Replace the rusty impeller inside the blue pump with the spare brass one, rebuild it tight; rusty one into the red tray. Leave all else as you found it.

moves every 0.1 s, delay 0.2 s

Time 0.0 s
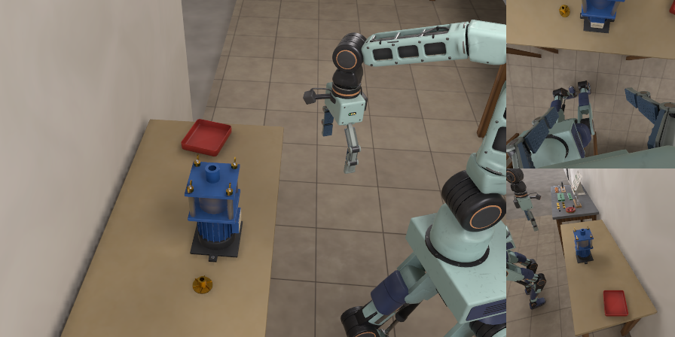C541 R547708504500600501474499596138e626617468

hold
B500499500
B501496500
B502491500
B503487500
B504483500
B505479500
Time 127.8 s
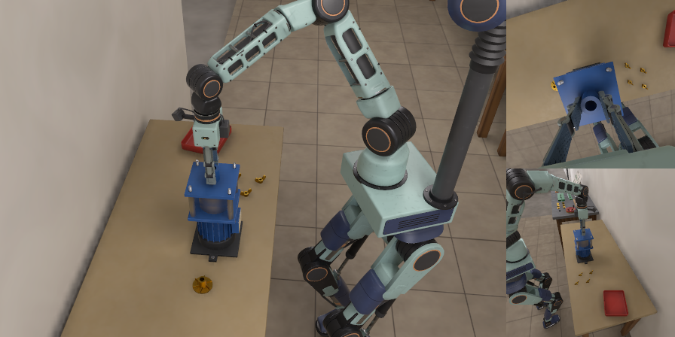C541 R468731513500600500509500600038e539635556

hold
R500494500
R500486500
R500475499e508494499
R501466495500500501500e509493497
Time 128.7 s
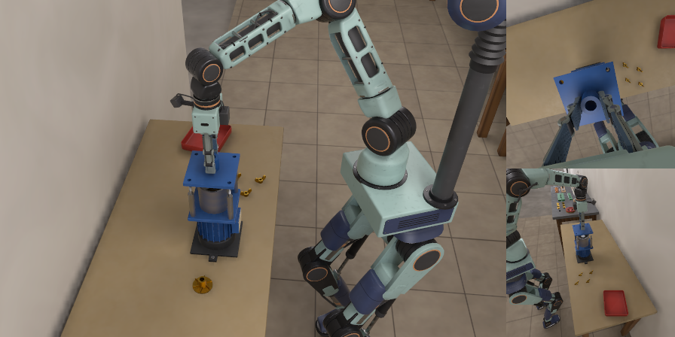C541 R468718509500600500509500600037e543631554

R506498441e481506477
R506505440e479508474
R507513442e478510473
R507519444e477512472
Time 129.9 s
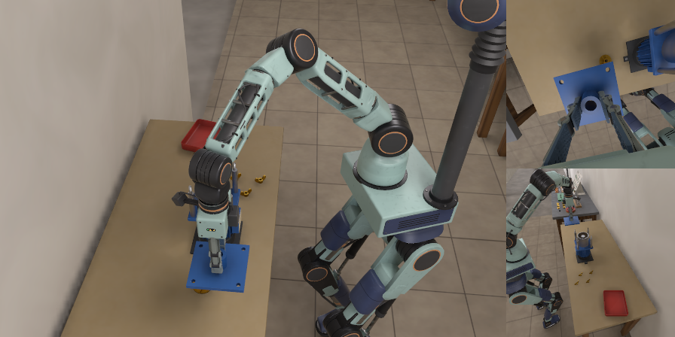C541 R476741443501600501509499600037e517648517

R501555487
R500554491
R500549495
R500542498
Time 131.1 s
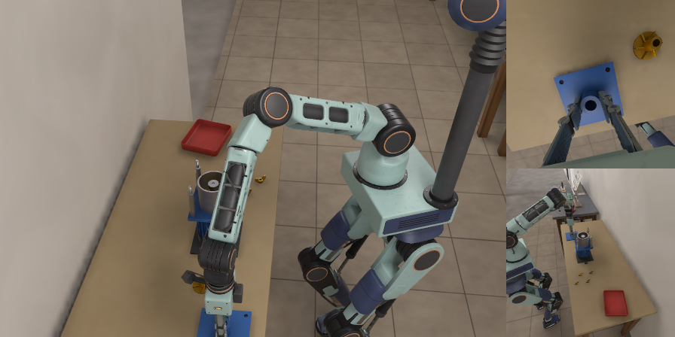C541 R477790432500600500508500600037e504673502

R500500500500500500519
hold
hold
hold
hold
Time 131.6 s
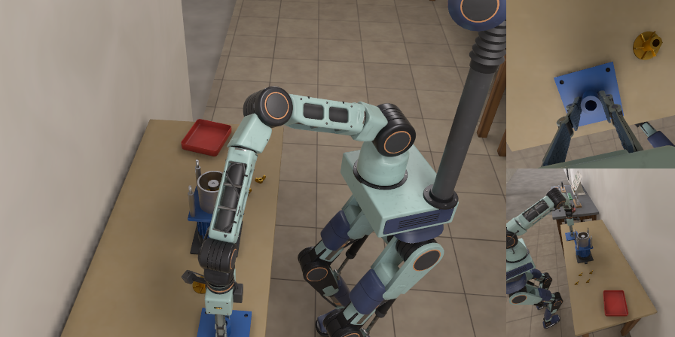C541 R477790432500600500508500600045e504673502

hold
R500494500
R500486500
R500474500
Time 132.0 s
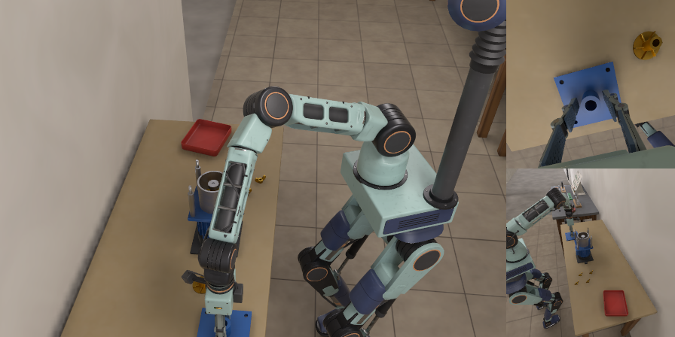C541 R477789432500600500508500600057e504672502

R500462501500500500540
R499450504500500500540e510475513
R499444507500500499540e511474517
R499441513500501499539e513471519
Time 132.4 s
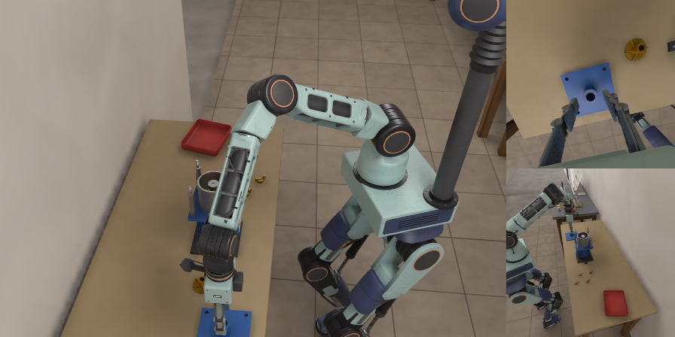C541 R477777433499600500508500600061e507666504

R498442518e515470521
R497446525501500500500e517472524
R496449531e518474527
R496454537
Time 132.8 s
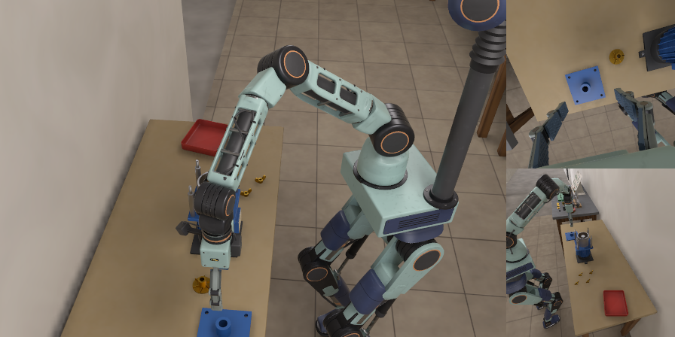C541 R476751439499600499509501600104e513653513

R495457543
R495463547
R494467552e522483533
R494474556e521486533
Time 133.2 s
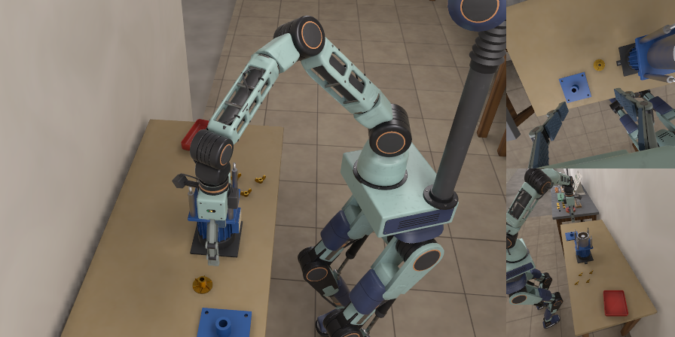C541 R474731456499600499509501600104e522642525

R493480556e521488530
R493486558
R493492561
R494499559500500499500e516497525
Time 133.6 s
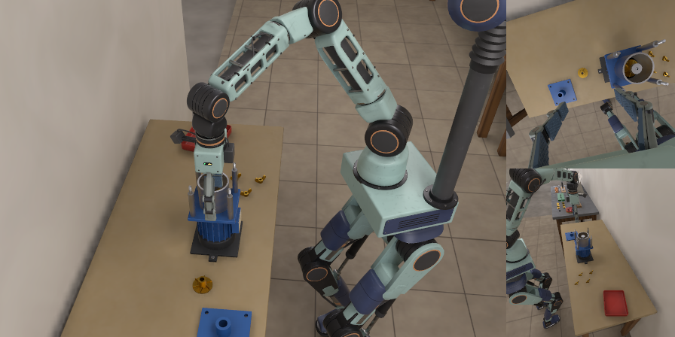C541 R471720484499600500508501600104e535633543

R494507556e511501525
R495516546e505503520
R496525535
R498532520
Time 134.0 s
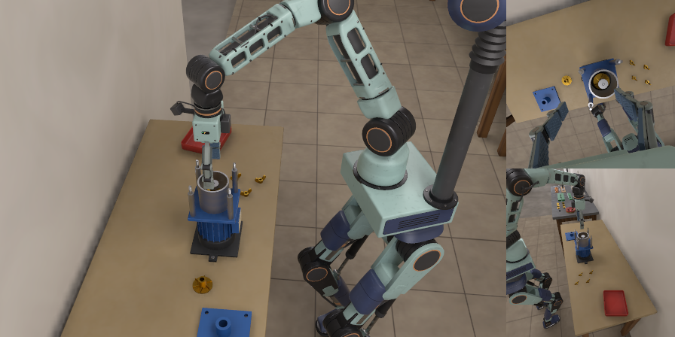C541 R469721505499600499508501600104e541632552

R499536507
R500534501501500500500
R500528500e488509503
R500520500e491508504
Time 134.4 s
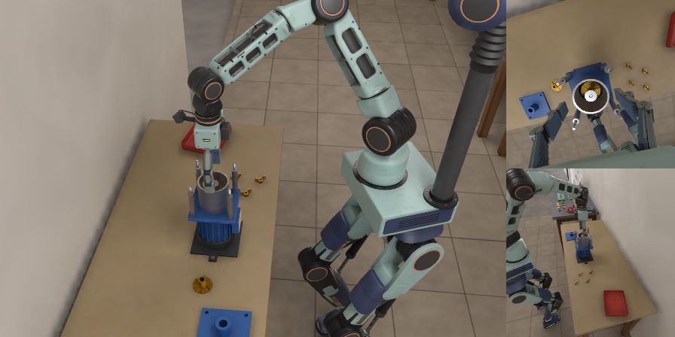C541 R468735513500600499508501600104e539635557

R500512500500500500466
hold
R500501500
hold
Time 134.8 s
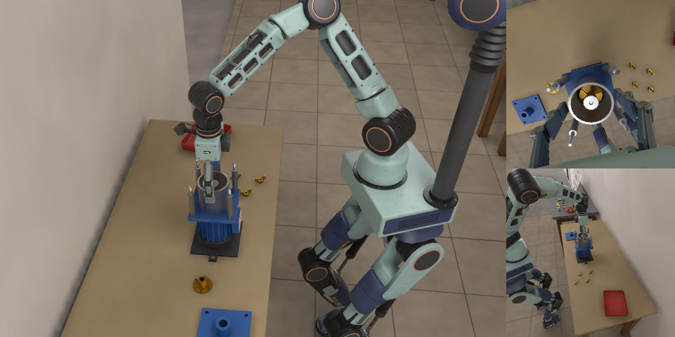C541 R468743513500600500508500600099e535638558

hold
hold
hold
hold
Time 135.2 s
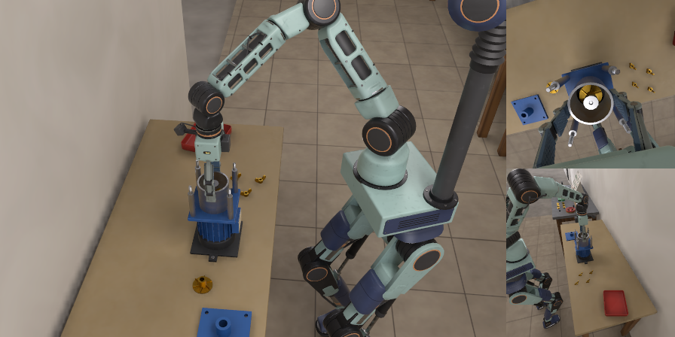C541 R468743513500600500508500600085e535638558

R500494500
R500486500
R500474500
R500463499
R500456500e514489496
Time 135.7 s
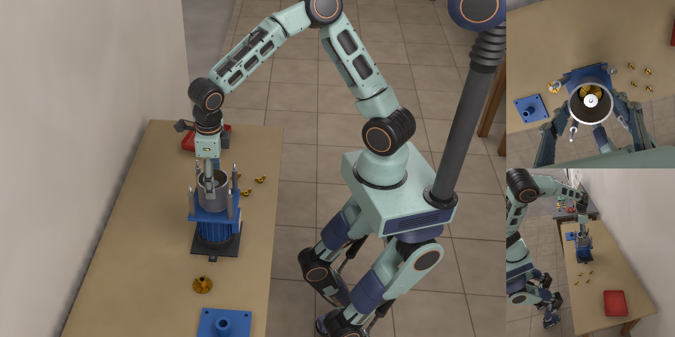C541 R468737513500600500508500600085e538636557

R500454500e513491496
R499456501e511492495
R498458503e509493495
R492461513e504497499
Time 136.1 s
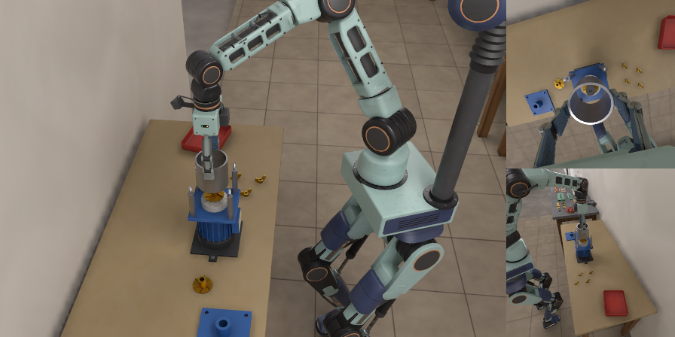C541 R468720513500600500508500600085e542632556

R484464526e499502504
R476472540e492509510
R472485548e486514513
R471501550e483517516
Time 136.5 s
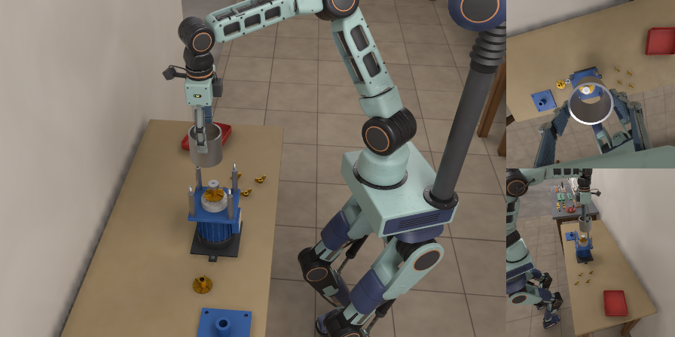C541 R463703521500600500508500600085e545631555

R471514549e482520517
R474528544e482522517
R478539538
R482547531
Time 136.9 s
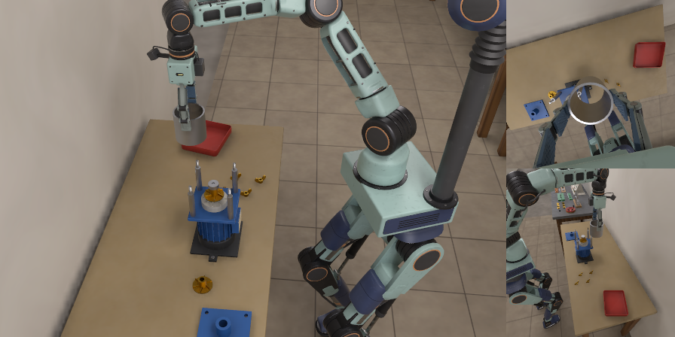C541 R451706543501600499508501600085e537639562

R485551525
R488556520e488523516
R491557515e489524516
R493558512e489524513
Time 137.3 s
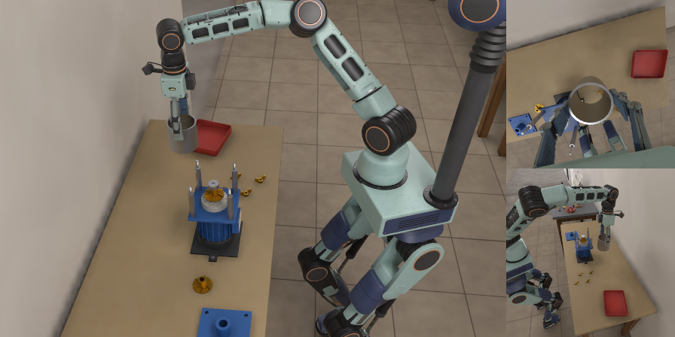C541 R442730557501600500509500600085e529651571

R495559509e489524511
R496559505e488524509
R498557504e488525508
R499550502
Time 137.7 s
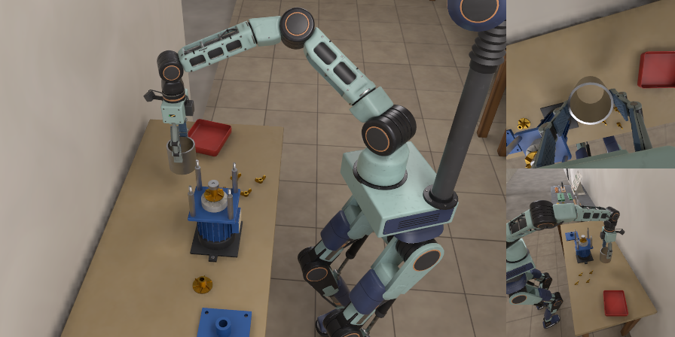C541 R440753561500600500509500600085e525660575

R500542501
R500532501
R500523500
R500515500
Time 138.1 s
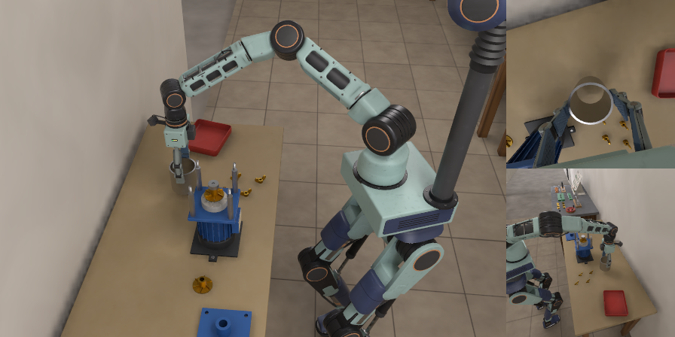C541 R439774562500600500509500600085e520670577

R501510500
R500504500
hold
hold
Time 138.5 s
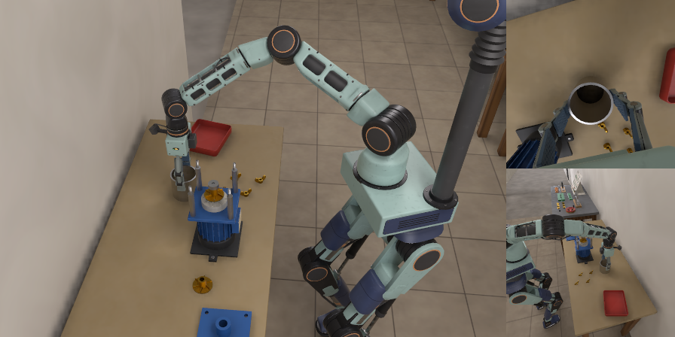C541 R439781562500600500509500600085e518674577

R500501500500500500519
hold
hold
hold
hold
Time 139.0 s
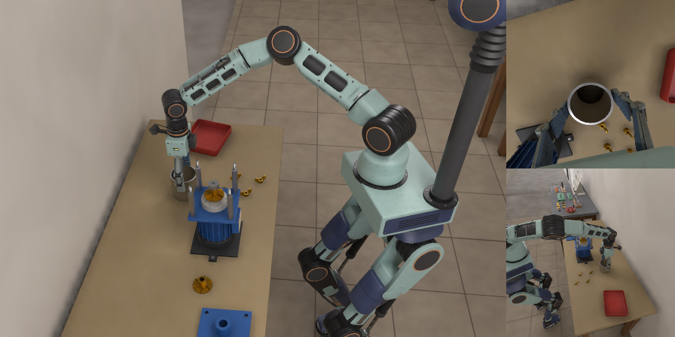C541 R439781562500600500509500600103e518674577

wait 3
R500493500
R500484500e505494502
R500471500500502500500
R500459500500505500460
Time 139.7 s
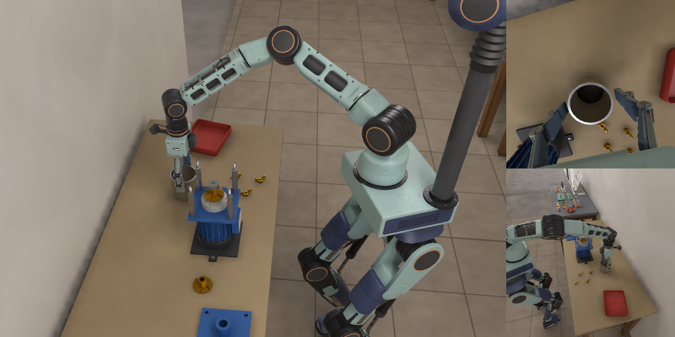C541 R439780562500600500509500600104e518673577

R500447499500516500460
R500439500500528500460e512470489
R500436499500535500460e511471486
R502437496500539500462e511471483
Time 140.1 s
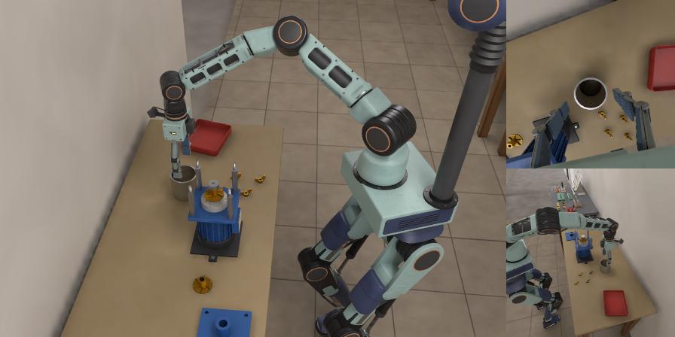C541 R439759562500600500526500597087e523661574

R507441486500540500500e513469479
R514445476500541500500e516467476
R521455465500541499500e519466474
R526465457500541499500e522467472
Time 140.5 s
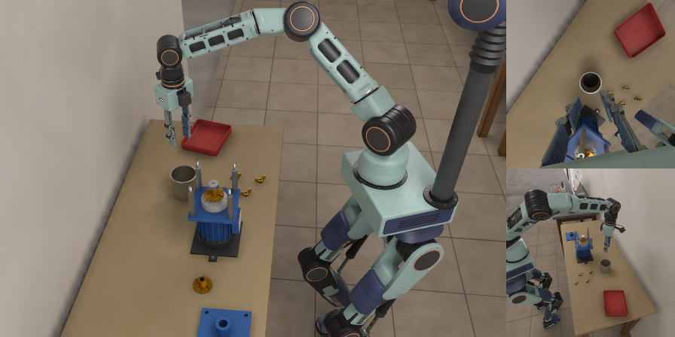C541 R441735559499600500570501572043e528650568

R528475450500541500500e524468469
R530484448500541500500e524472468
R531495447500540500500e522477469
R531503447500539500500e519481471
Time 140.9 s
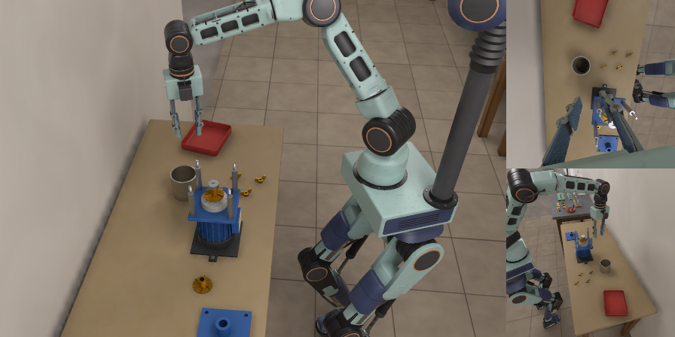C541 R453718538499600500599501510043e540632552

R527512455499530499500
R521521463499521499500
R512530479500511500500
R506535490500505500500
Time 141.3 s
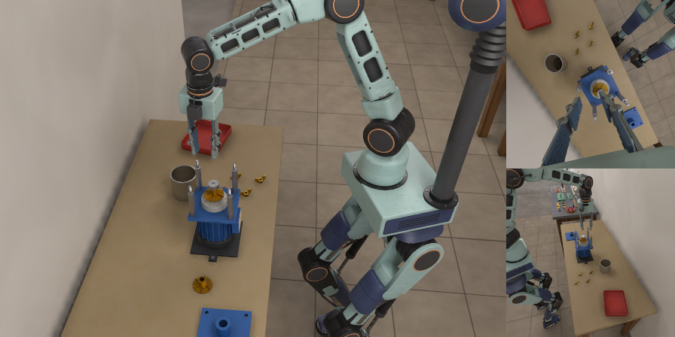C541 R466721517500600500592500460043e547626542

R502534498
R500530500
R500522500
R500513500499499500469e494504506
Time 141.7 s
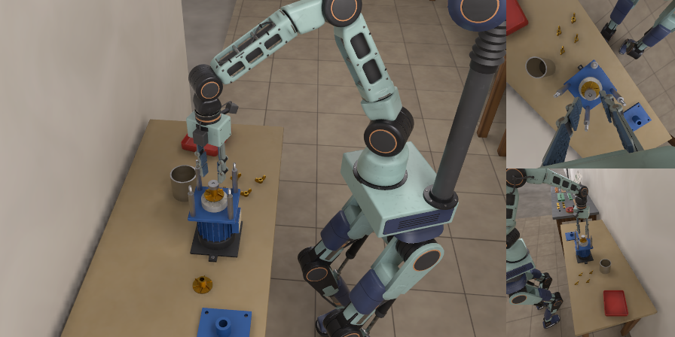C541 R468735513500600501589500453043e542629541

R500506500
hold
hold
hold
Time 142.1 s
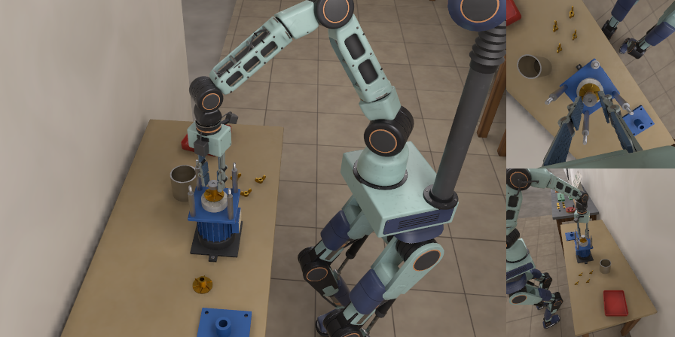C541 R468740513500600500589500454032e540630543

hold
hold
hold
R500500500500484500500
R500500500500467500500
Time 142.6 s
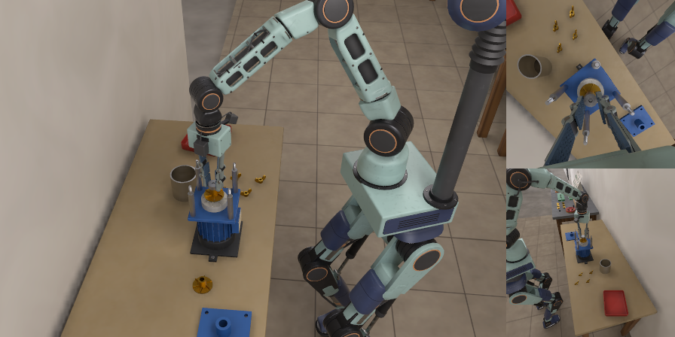C541 R468741513500600500589500454027e540630543

R501500499500456500500e497505513
R501500499500450500500
R501500499500448499500e495508517
R501500499500448499500
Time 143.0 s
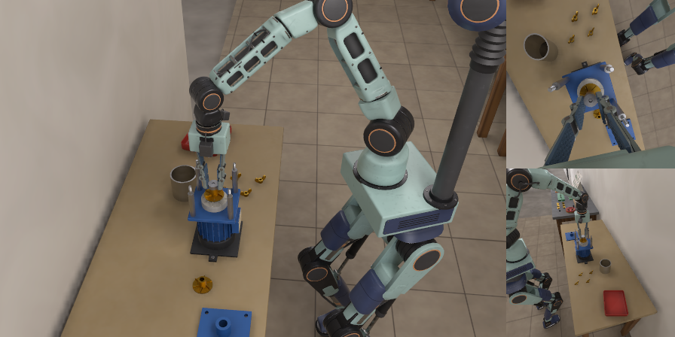C541 R468740513500600500600500495027e540631546

R501500499500448499500e494510518
R501500499500448499500
R500500499500448498500
R500500499500448498500e491515520
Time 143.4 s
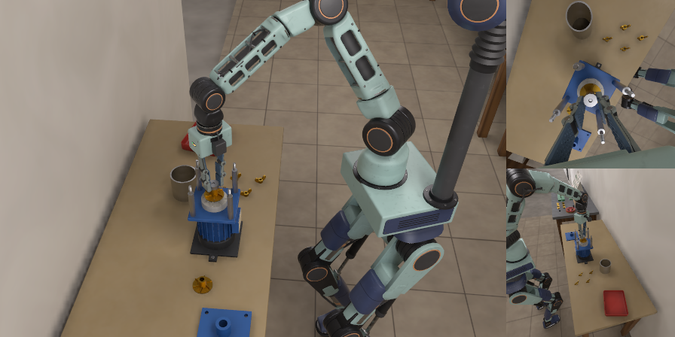C541 R468740513499600500567500574027e538635555

R500500499500448498500
R501501499500447499500e492517520
R501501499499447499500
R500501499499447499500e491519519
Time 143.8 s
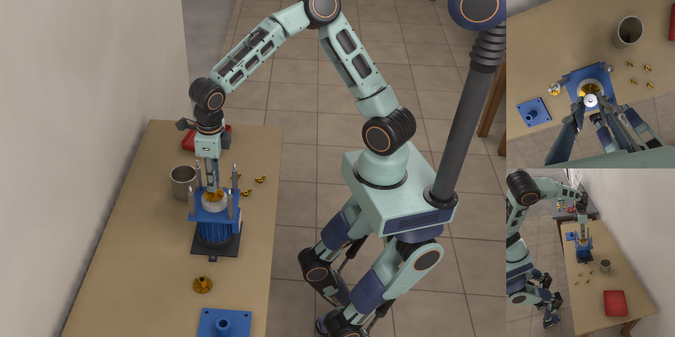C541 R468740513500600500505500600027e535640561

R500501499500447499500
R500501499500447499500e490521517
R500501499499448498500
R500501498499448498500
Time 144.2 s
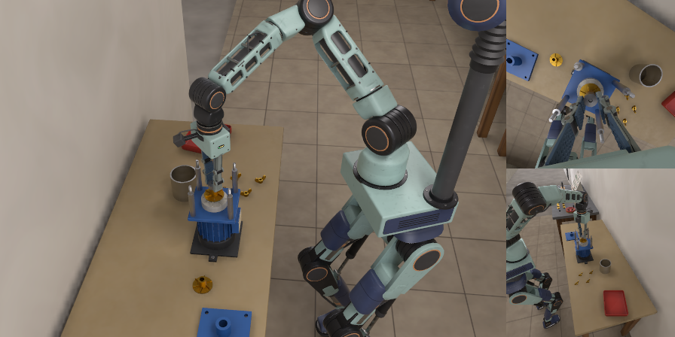C541 R468740513499600501425499567027e532649571

R500501498499447499500e491522513
R500501498499447499500
R499501498500448498500e490522510
R499501498500447498500
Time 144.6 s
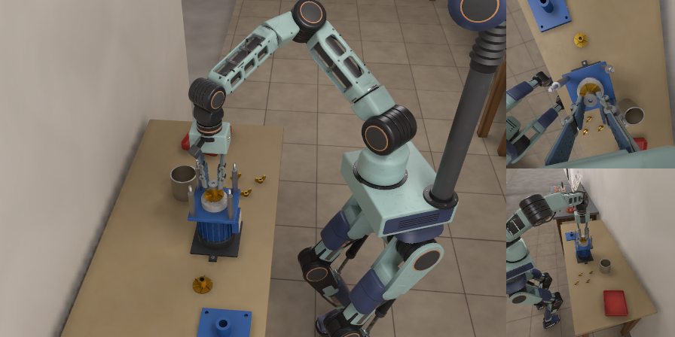C541 R468740513499600500400499503027e529655575

R499501498499447498500e491521508
R499500498499448499500
R499500497500448499500e491520506
R499500497500448499500
